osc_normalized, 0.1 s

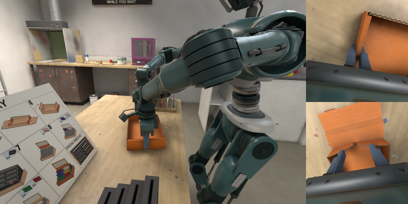R 455 -36 52, 0 0 -100, -99 -17 0, 60. L 419 193 25, 0 0 -100, 17 -99 0, 9. Base. Camera 373 702 399, 4 -93 -36, -100 -5 2

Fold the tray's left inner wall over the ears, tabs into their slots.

[0.000, 0.000, 0.000, 0.000, 0.000, 0.000, -0.12, 0.000, 0.000, 0.000, 0.003, -0.004, 0.000, 0.90, 0.000, 0.000, 0.000]
